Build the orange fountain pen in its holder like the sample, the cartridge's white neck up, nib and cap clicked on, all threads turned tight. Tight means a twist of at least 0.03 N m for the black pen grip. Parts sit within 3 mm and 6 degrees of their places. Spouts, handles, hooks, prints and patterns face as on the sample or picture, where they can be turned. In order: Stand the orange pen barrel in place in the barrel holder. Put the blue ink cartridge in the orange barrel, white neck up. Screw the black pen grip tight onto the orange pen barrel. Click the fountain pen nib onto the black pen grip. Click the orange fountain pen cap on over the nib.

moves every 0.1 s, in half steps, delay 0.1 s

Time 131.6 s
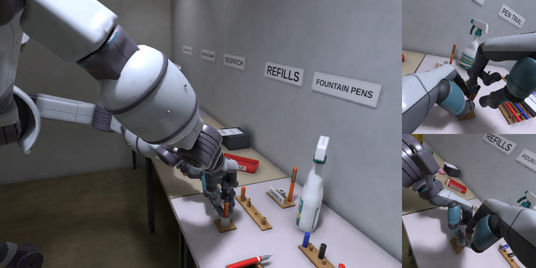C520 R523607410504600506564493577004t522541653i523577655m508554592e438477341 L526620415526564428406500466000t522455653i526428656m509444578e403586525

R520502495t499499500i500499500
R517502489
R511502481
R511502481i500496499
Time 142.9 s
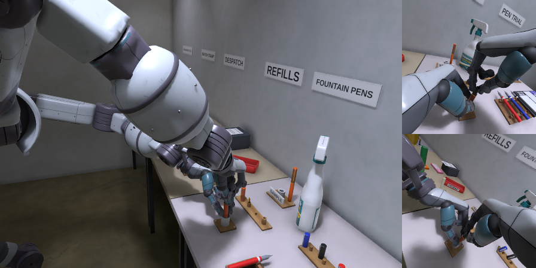C520 R528608411504600505564493576000t514551652i529568654m509557599e441478344 L526621415526564428406500466000t521456653i524429655m509444578e403586525

Ri498491496
Rt511508497
Rt505494501i498503500
Rt504490502i499506501
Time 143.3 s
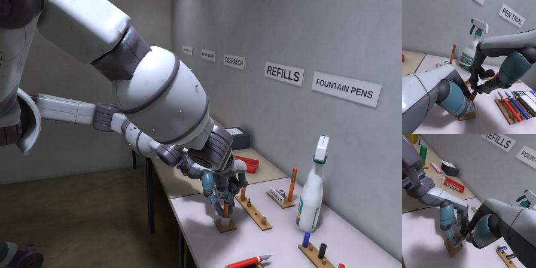C520 R528608411505600505564493576000t518552651i525568654m509557599e441478344 L526621415526564428406500466000t521457653i524429655m509444578e403586525

Rt504490501i499508500
Rt500493500i502505500
Rt493499500i506501500 Lt505479493
Rt489504500i511496500
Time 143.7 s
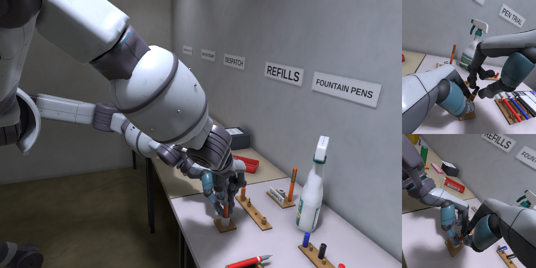C520 R527608411504600505564493576004t521542652i525576654m509557599e441477344 L526620415526564428406500466000t521456653i524429655m509444578e403586525

Rt489507500i510493500
Rt495508500i506493500
Rt502509500i499491499
Rt509511499i495489497
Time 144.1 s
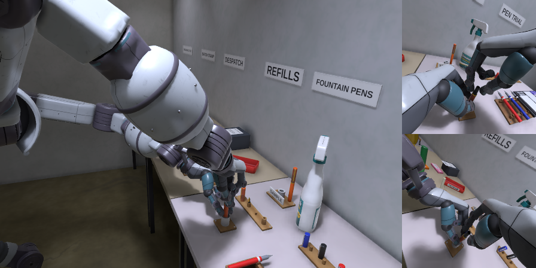C520 R527608411504600505564493576000t509549653i537568654m509557599e441477344 L526621415526564428406500466000t522456653i524429655m509444578e403586525

Rt510511498i494489496
Rt510505499i496494498
hold
Rt510505498i497493497
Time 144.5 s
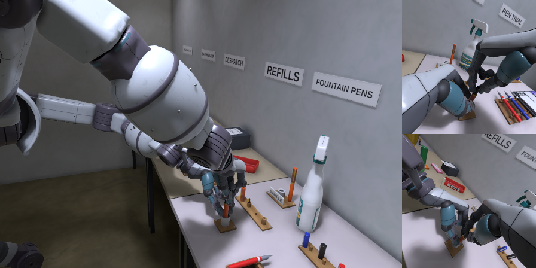C520 R527608411504600505564493576000t513552653i532567655m509557599e441477344 L526621415526564428406500466000t522457653i524429655m509444578e403586525

Rt511506498
Rt511507497i496492496
Rt512508497
Rt512508497i497491496
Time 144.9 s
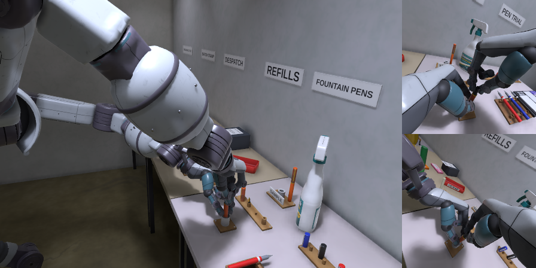C520 R528608411504600505564493576000t514551652i528568654m509557599e441478344 L526621415526564428406500466000t522457653i524429655m509444578e403586525

Rt511508497
hold
Rt505492502i499505501
Rt504489502i499508501
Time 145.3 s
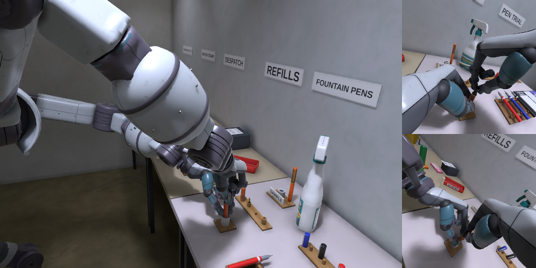C520 R528608411505600505564493576000t518552651i525568654m509557599e441478344 L526621415526564428406500466000t522457653i524429655m509444578e403586525

Rt503490501i500507500
Rt497496500i505503500
Rt490502500i509498500
Rt488506500i511494500
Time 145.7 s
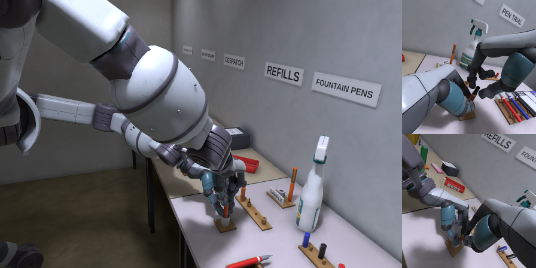C520 R527608411504600505564493576003t519542653i527575654m509557599e441477344 L526620415526564428406500466000t522456653i524429655m509444578e403586525

Rt492508500i508493500
Rt499508499i501493499
Rt507510499i496490498
Rt510511499i494489497
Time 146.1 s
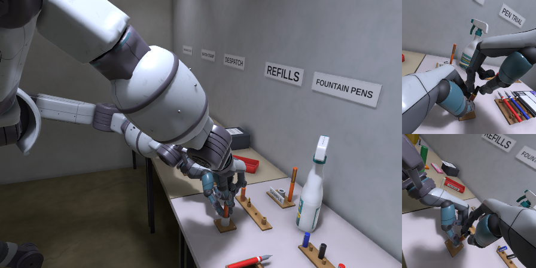C520 R527608411504600505564493576000t510551653i535567654m509557599e441477344 L526621415526564428406500466000t522456653i524429655m509444578e403586525

Rt511505500i496493498
Rt510505499
Rt510505498i497493497
Rt510506498
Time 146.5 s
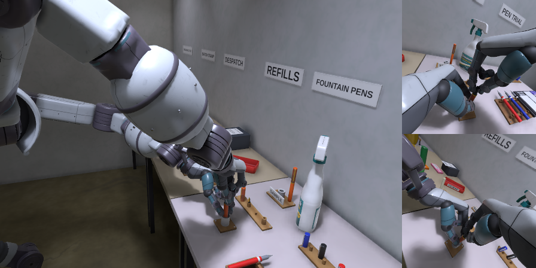C520 R527608411504600505564493576000t514551653i532567655m509557599e441477344 L526621415526564428406500466000t522457653i524429655m509444578e403586525

Rt511507497i497492496
Ri497492496
Rt512508497i496491496
Rt512509497
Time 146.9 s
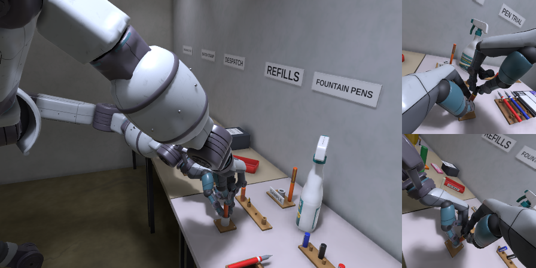C520 R528608411504600505564493576000t515551652i528568654m509557599e441478344 L526621415526564428406500466000t522457653i524429655m509444578e403586525

hold
Rt505494501i499504500
Rt504490501i499507500
Ri499507500
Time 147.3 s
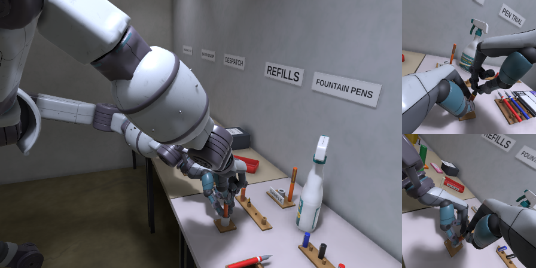C520 R528608411504600505564493576000t519549652i524570654m509557599e441478344 L526621415526564428406500466000t522457653i524429655m509444578e403586525

Rt499494501i503504501
Rt492500500i508500500
Rt488505500i511495500
Rt489508500i509493500
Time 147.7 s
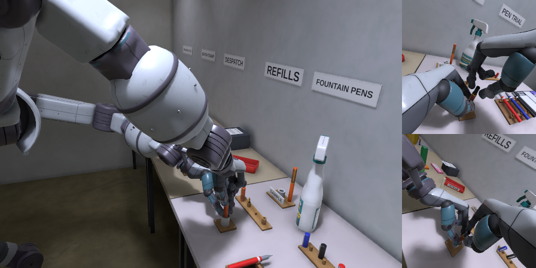C520 R527608411504600505564493576003t516542653i530574654m509557599e441477344 L526621415526564428406500466000t522457653i524429655m509444578e403586525

Rt496508500i504493500
Rt504509499i498491498
Rt511511499i495489497
Rt512506500i495492498
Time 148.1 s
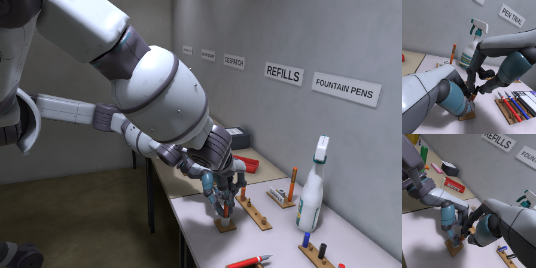C520 R527608411504600505564493576000t512552653i535566654m509557599e441477344 L526621415526564428406500466000t522457653i524429655m509444578e403586525

Ri496494498
Rt509505499
Rt509506498
Rt510506498i497493497
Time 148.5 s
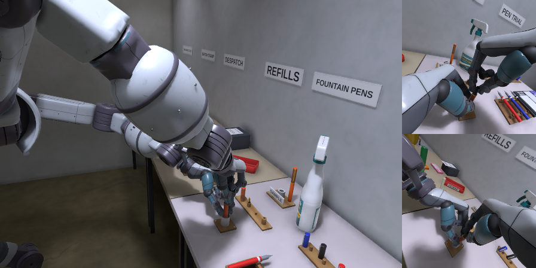C520 R527608411504600505564493576000t514551653i532567655m509557599e441477344 L526621415526564428406500466000t522457653i524429655m509444578e403586525

Rt511507497i497492496
Ri497492496
Ri498492496
Rt511508497
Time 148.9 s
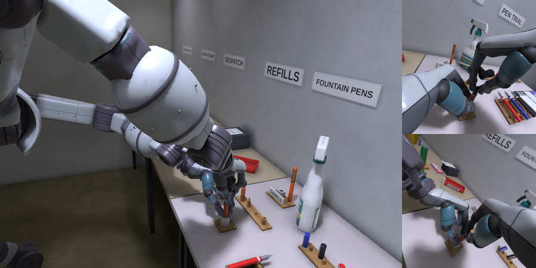C520 R528608411504600505564493576000t515551652i528568654m509557599e441478344 L526621415526564428406500466000t522457653i524429655m509444578e403586525

Rt504496501i499502500
Rt502493501i500504500
Rt501491501i501506500
Rt499494500i502504500
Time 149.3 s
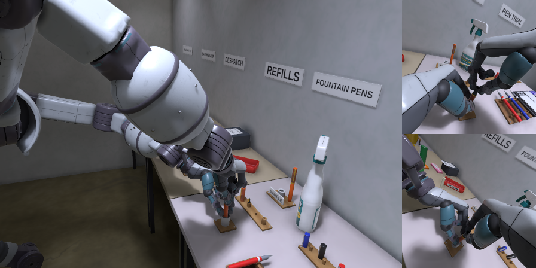C520 R528608411504600505564493576000t517546653i527572654m509557599e441477344 L526621415526564428406500466000t522457653i524429655m509444578e403586525

Rt496499500i505501500
Rt493504500i507497500
Rt492506500i507494500
Rt496506500i504494500 Lt503479493
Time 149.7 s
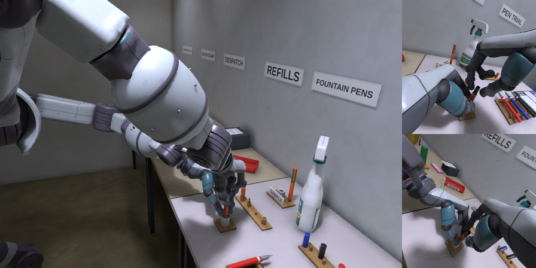C520 R527608411504600505564493576000t512545653i534572654m509557599e441477344 L526621415526564428406500466000t522457653i524429655m509444578e403586525

Rt502508500i499493499
Rt508510499i495490498
Rt511511498i494489496
Rt510505500i496493498
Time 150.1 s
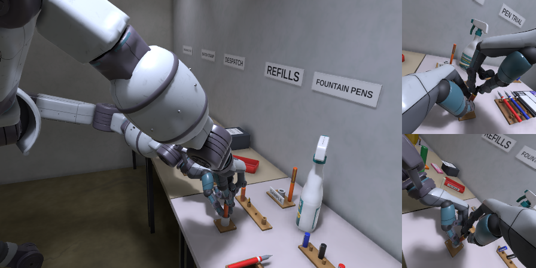C520 R527608411504600505564493576000t512553653i534566654m509557599e441477344 L526621415526564428406500466000t522457653i524429655m509444578e403586525

Ri498494498
Rt510505499
Ri498493497
hold
